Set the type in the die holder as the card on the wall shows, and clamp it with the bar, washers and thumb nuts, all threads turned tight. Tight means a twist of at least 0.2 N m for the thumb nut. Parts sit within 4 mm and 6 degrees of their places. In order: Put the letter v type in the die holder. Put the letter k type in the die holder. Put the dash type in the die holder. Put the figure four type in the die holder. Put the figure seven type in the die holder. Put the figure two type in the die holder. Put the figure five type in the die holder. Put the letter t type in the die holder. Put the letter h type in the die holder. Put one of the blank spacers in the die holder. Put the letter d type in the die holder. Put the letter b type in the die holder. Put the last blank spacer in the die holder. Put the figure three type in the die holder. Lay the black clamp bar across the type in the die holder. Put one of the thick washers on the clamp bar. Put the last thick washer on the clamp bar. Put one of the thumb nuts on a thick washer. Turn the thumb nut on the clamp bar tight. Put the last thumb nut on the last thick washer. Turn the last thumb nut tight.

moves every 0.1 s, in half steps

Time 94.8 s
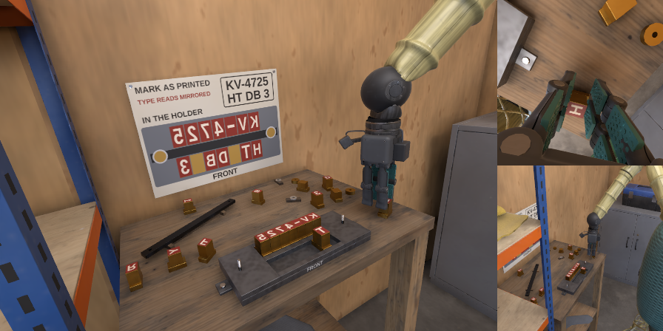C518 R567567376500600501573500568023e650424361

R500450498
R498442498
R491454493498512500500
R481472488498530500500e484478484
R469482478500552498500e454464480
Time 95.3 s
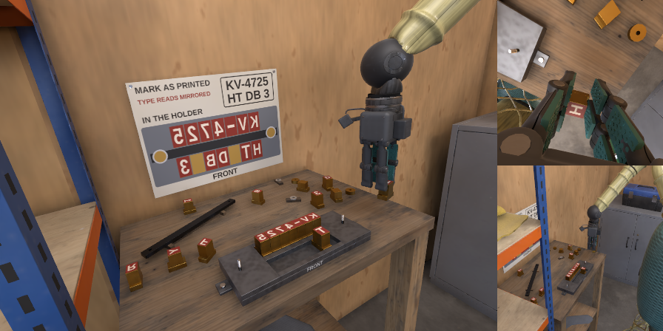C518 R565556375500600500580500560023e653418354

R458482468500568498500
R453484462500580500500
R449486459500588500500e401442453
R447490459500590500500e396448448
R449494459498590502500e395452442
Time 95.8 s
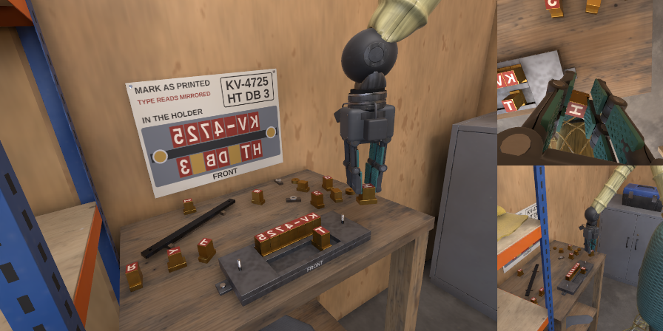C518 R552552365501600501599500489023e627403343

R449496459498590502500e393458438
R449498459500590500500e393466438
R451502461500584500500e401476439
R456506464498576500500e412484446
R467510474498558500500e430492461
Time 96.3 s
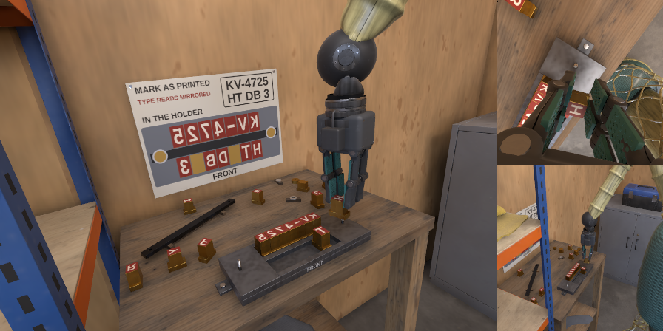C518 R538553354501600500560500420023e598394326

R478512483500540500500e453498476
R489508493500520502500e477500491
Re496500499
hold
hold
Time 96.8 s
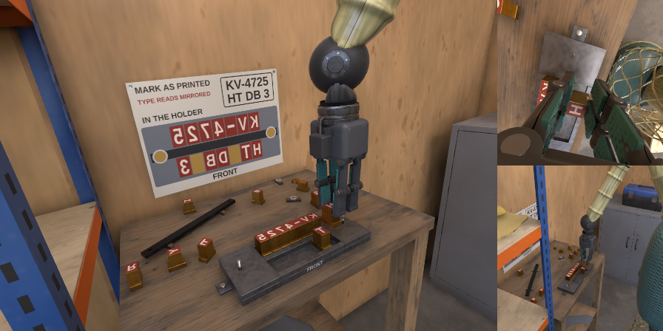C518 R536555352500600500545500411023e592394323

R498512498
R498528498
R498532498
R496528498
R498520498
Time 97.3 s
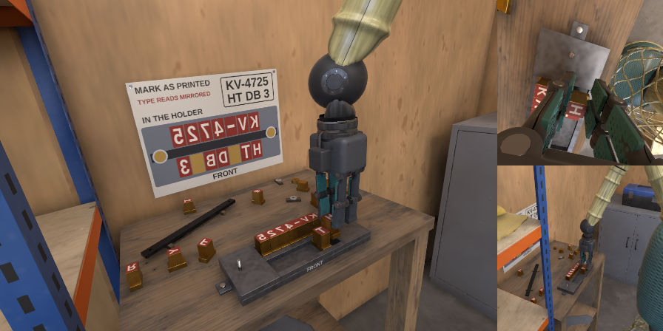C518 R535561352500600500545500411023e586397325

R500514500
R500512500e493508509
R500510500e493506507
R500510498e491506505
R500508498e492506503
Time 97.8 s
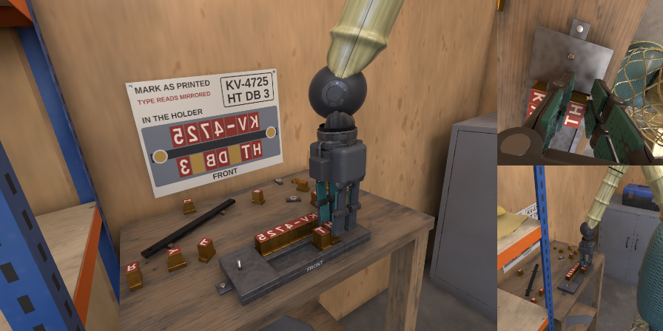C518 R535565352500600500545500411023e582399327

R500504498e496504501
Re502502502
hold
hold
R500500498500500500510
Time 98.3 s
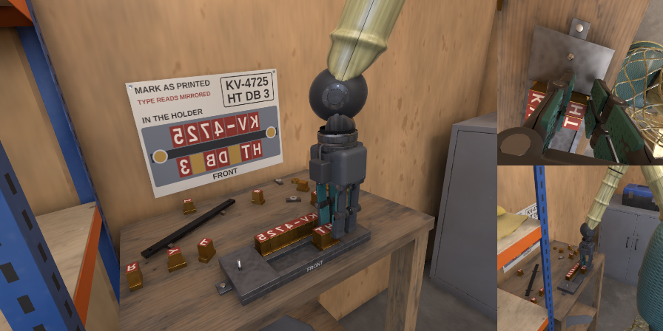C518 R535566352500600500545500411023e582399327

hold
hold
hold
R500488500
R500468500
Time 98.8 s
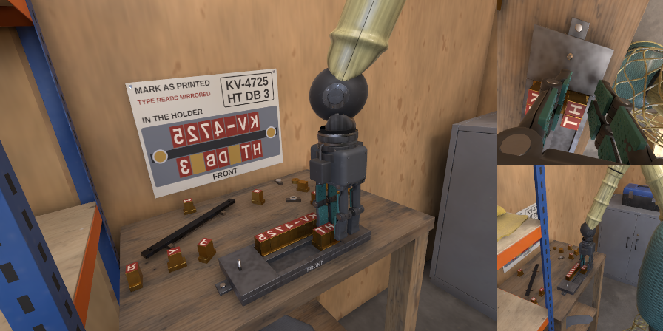C518 R535565351500600500545500411033e583399327

R501458508500498500500
R501468524500496500500e539492509
R499480552500492500500e538506531
R498488580500486500500e540518548
R498490596500482500500e541528560
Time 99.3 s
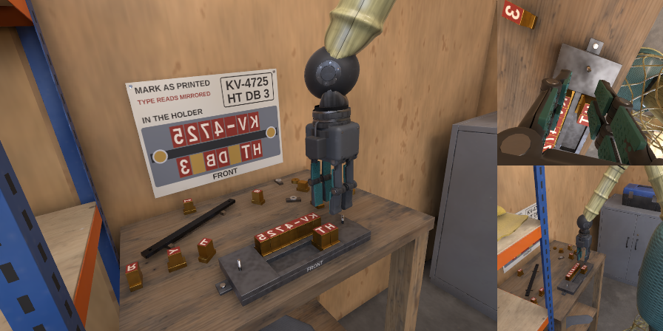C518 R535557362500600500551500414033e593398331

R498492607500482500500e540534566
R499496613500480500500e538538567
R499502615500480500500e534544567
R497504615502480500500e530548566
R497506613502480500500e526550564
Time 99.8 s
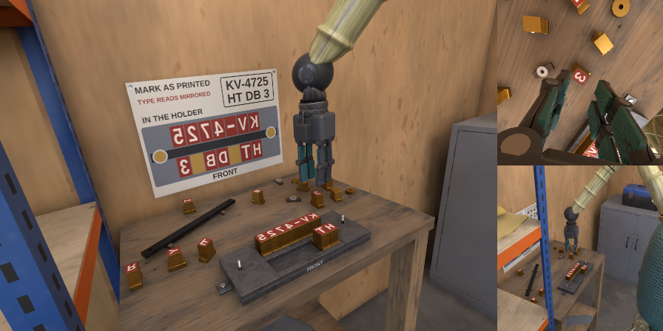C518 R535556393500600499566500425033e604410350

R498508609502480500500e520552561
R497512602502482500500e515552554
R497516584502484500500e508548545
R498520560502488500500
R500516534
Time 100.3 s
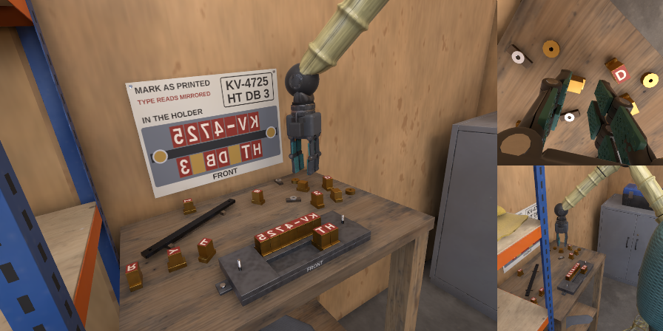C518 R535560418500600499577499436033e609423364

R498506512502498500500
hold
R498500498
hold
R500510500
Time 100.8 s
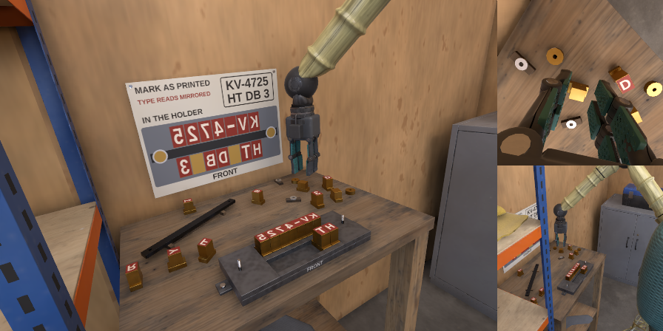C518 R535561419500600500577500437033e608424365

R500524500
R500532498500498500500
R500532498
R500524500
R500516500
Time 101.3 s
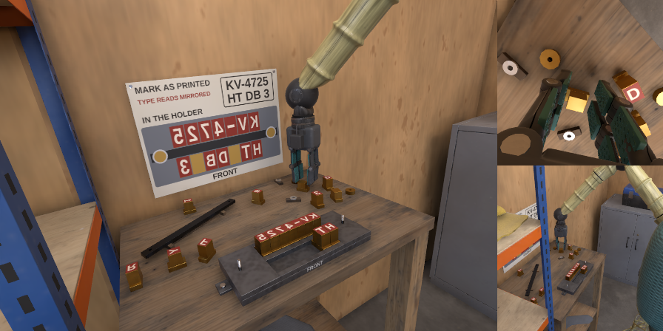C518 R535569419500600500578500437033e605428367

R500508500
hold
hold
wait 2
R500500498500500500467
hold
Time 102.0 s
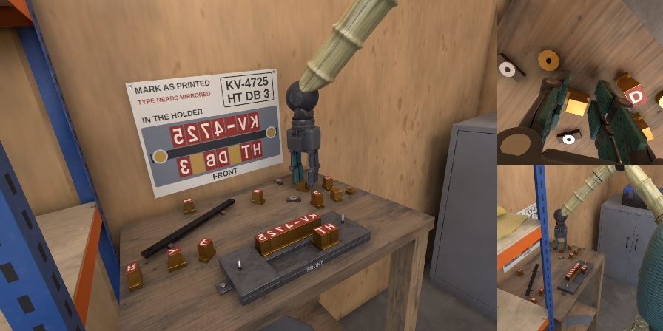C518 R536570419500600500578500437031e605428368

hold
hold
R498496500e508502503
R498484500
R500468500
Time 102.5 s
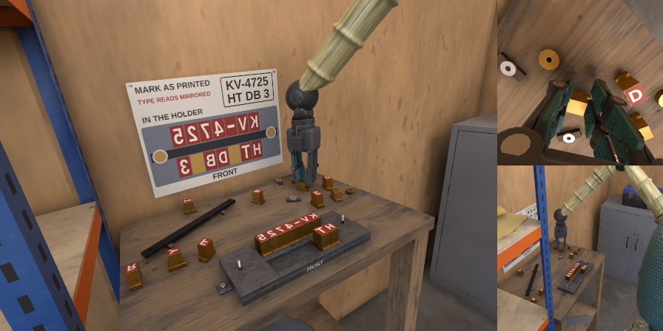C518 R535569419500600500578500437023e606428368

R500450500
R499442496500498500500
R496454485500486500500
R494474469500468500500e525490495
R489484446500446500500e533494498
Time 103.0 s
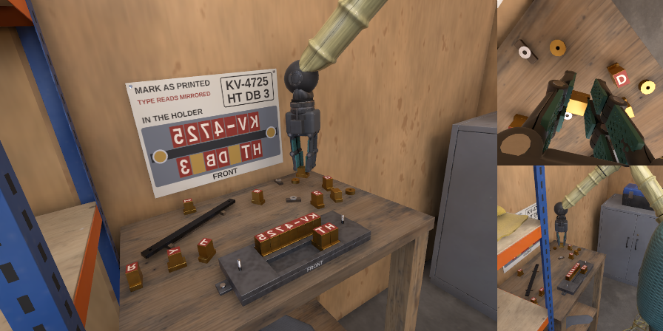C518 R535557416500600500585500447023e611422363

R483486427500426500500e534496498
R481486413500414500500e532498500
R480486407500408500500e534502502
R478490406498406500500
R480492407498404500500
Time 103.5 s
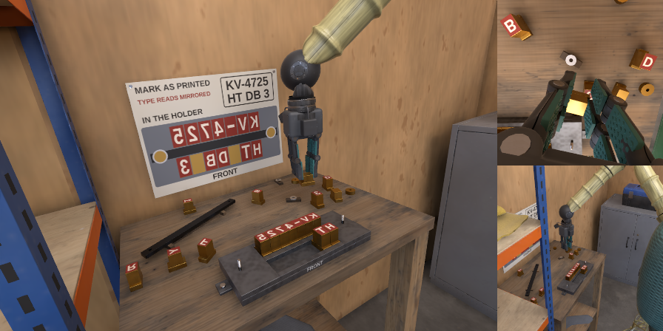C518 R529554393500600501597499524023e619421363

R478492406498404500500e521514513
R478494406498404502500e516518516
R480498407498404502500e510518517
R480500405500404500500e500520516
R480500405500404500500e492522517
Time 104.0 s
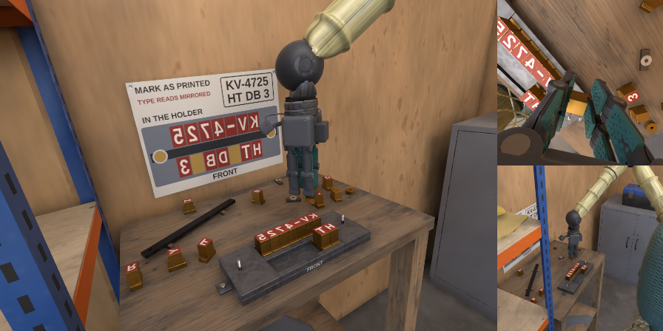C518 R523553367500600501539499592023e621425366

R480502407498406500500e486522518
R479504413498410500500e480522518
R482506421500418500500e476522515
R486508440500438500500
R491510461498460500500
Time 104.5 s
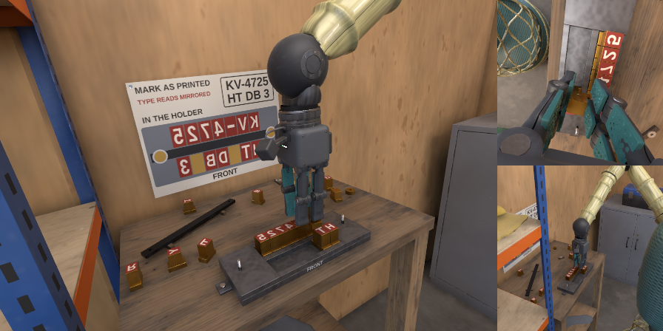C518 R518554346500600501463499593023e615430370

R497508479498480500500
hold
hold
hold
R498500500500500500500
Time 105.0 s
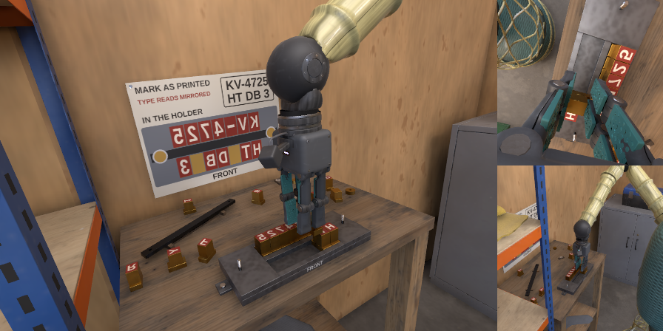C518 R518556343500600500455500589023e614431370

R498510500
R496526499
R498536500e480516512
R500534500e486518512
R502524500
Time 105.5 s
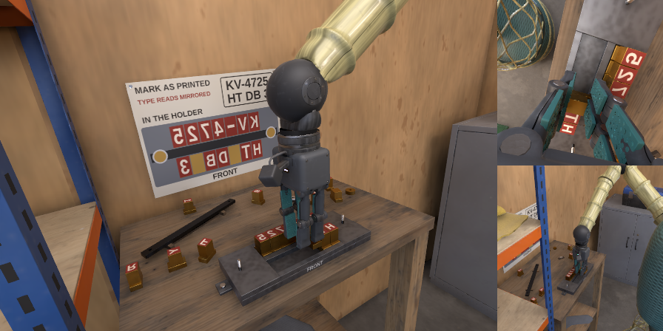C518 R517563343500600500455500589023e610434373

R502516500
R502512500
R504514501
R504512501
R504508501
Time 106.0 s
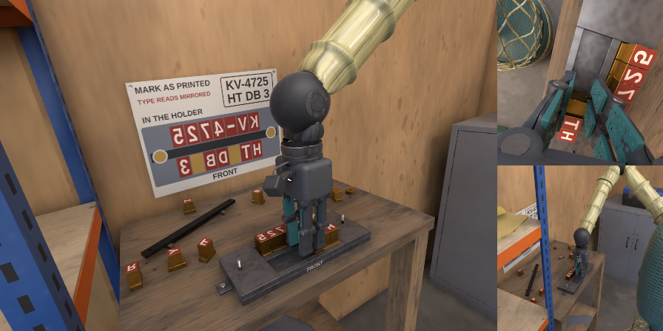C518 R518567343500600500455500589023e609435373

R504504501
R502502500
hold
hold
R500502500500500500510
hold
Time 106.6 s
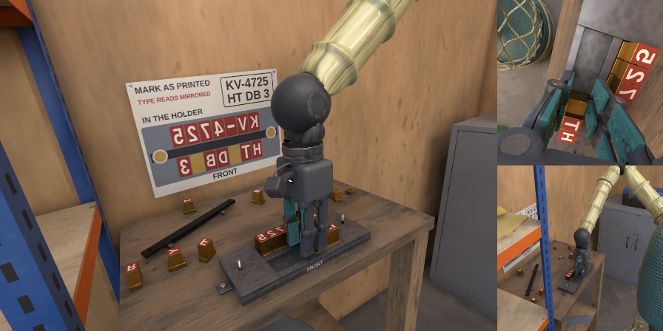C518 R519567343500600500455500589033e609435373

hold
hold
R500494500
R500484500
R500472498
R500464498e521488493
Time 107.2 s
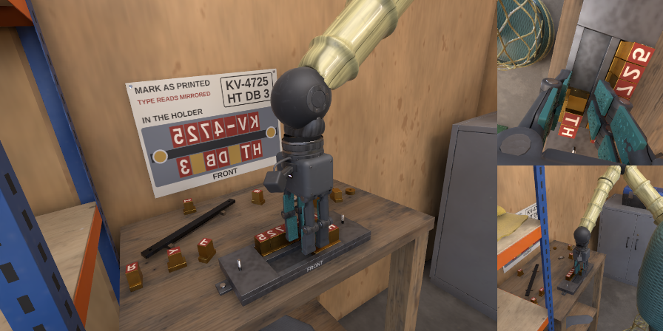C518 R519564343500600500455500589033e610434372

R503466504500508500500e525488493
R508476517500522500500e523486493
R514484532500542500500e525482491
R522490547500564500500e530480486
R527490558500580500500e533476482
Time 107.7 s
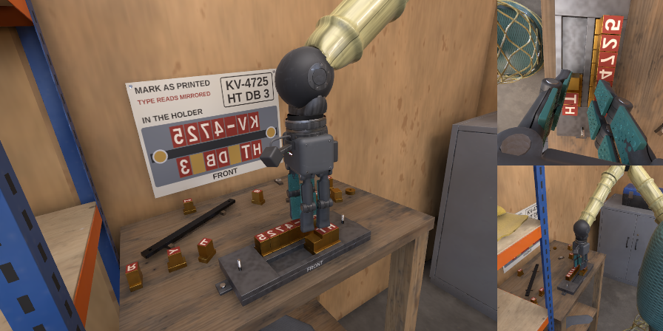C518 R522558350500600500485500599033e618429370

R532492565500590500500e531474480
R533494569500594500500e527472477
R533496571500594498500e521472477
R533496571500594498500e515472476
R533496569500594500500e509472475
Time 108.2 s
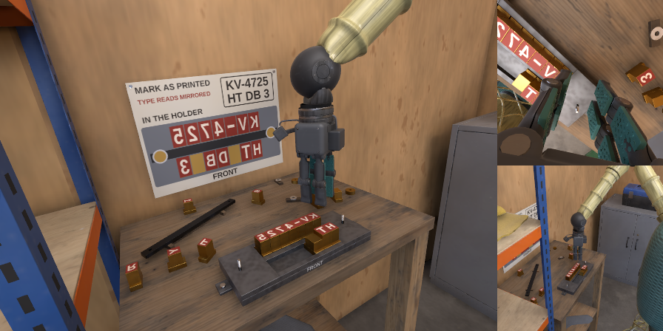C518 R531557369500600500566500575033e625423364

R533498569500596500500e503472476
R533500569500596498500e495474477
R533502569500594498500e489478478
R531502571500594498500e484478480
R533504569500596498500e478480483
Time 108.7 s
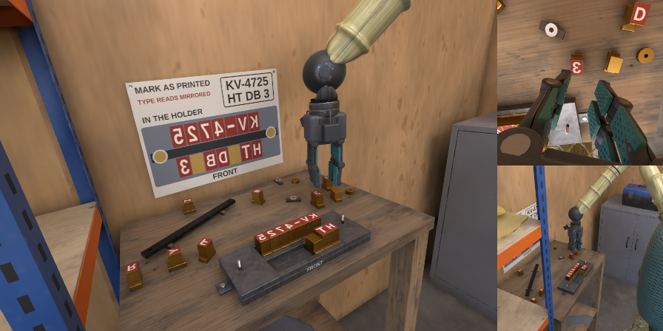C518 R541557388500600500600500494033e624417359

R533504571500596500500e476482485
R533506571502594500500e470486486
R533508569500594498500e465490487
R532510567500592498500e463496493
R528510562500584498500e464498497
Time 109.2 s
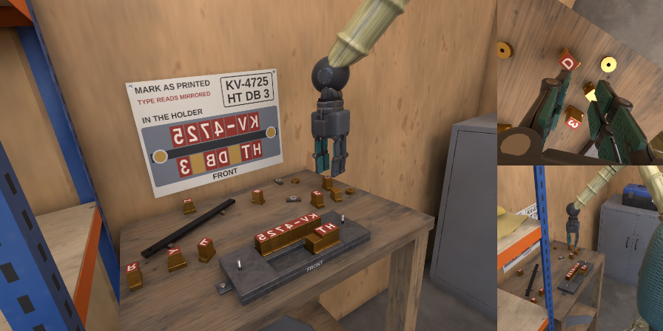C518 R550559407500600500557500418033e617414356

R526512552500570498500e466502500
R517514537502550500500e474504501
R509510521502530500500
R503504508
hold
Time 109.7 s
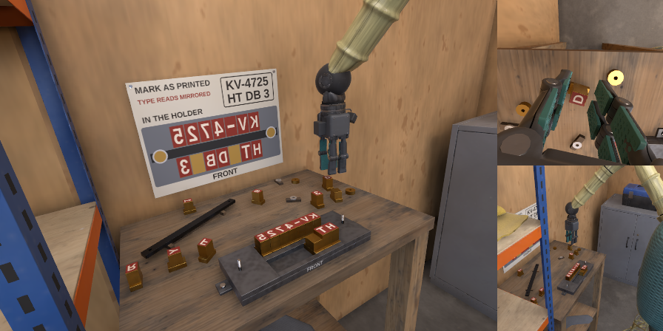C518 R555561416500600500519500402033e611415357

R500500498500500500500
hold
R500506498500502500500
R501518496500504500500
R499528496
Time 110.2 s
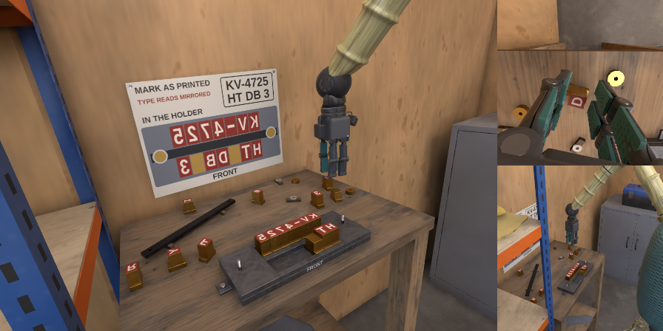C518 R555564415500600500517500402033e610416357

R499528496500502500500
R500520498
R500510498
R498506498
hold
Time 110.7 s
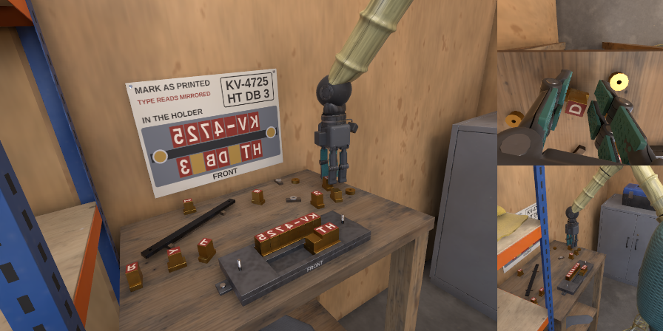C518 R555568415500600500517500401033e608418359

hold
hold
R500498500500502500467
hold
R500500500
hold
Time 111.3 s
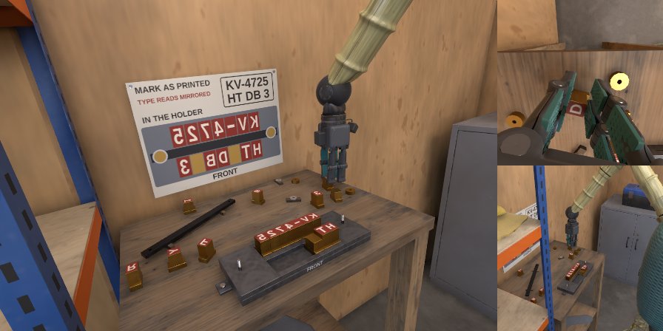C518 R555568415499600500516500401023e607418359

R500498500
R500484500e507492495
R500468500e514484486
R498450498e519476478
R499442496500496500500e521474475
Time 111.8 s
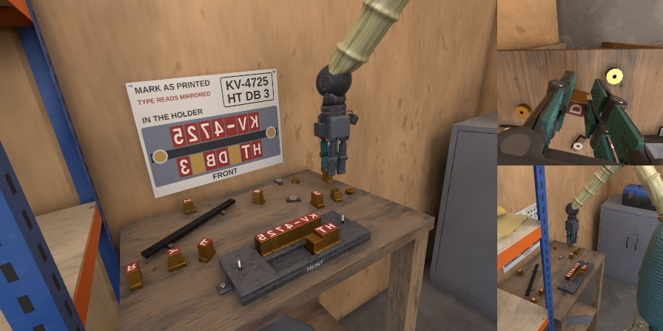C518 R555560415500600500516500401023e610415356

R493456489500484500500e520480482
R487476476500470500500e521490493
R477486459500448500500e525496497
R469488444500426500500e530500500
R464486433502412500500e534502502
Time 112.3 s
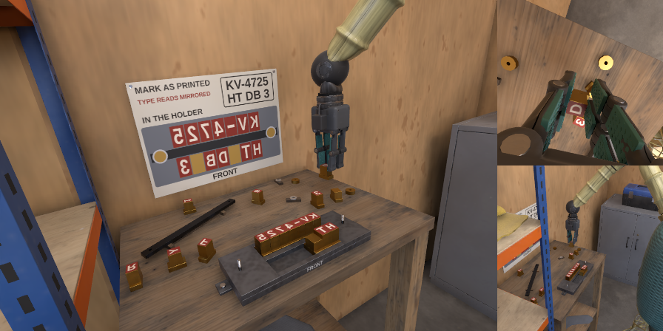C518 R549555405500600500560500420023e616412353

R463488429500408500500e535506509
R461490428498406502500e532512514
R459492428498404502500e530516518
R461492426500404502500e524520519
R461492426500404500500e519522521
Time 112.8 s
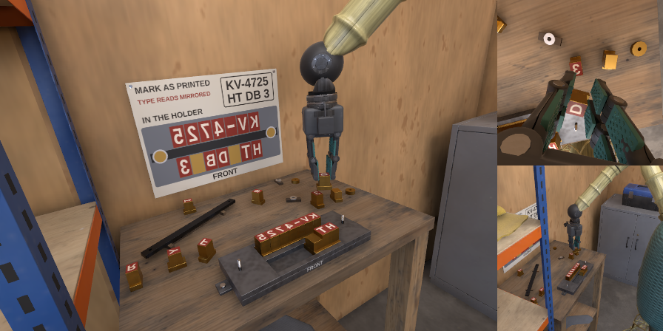C518 R538552385500600501600500498023e623414356

R461494426500404500500e513526524
R461496428498404500500e505526525
R461498428498406502500e499528526
R461498428498406502500e492530527
R461500428500404500500e486530526
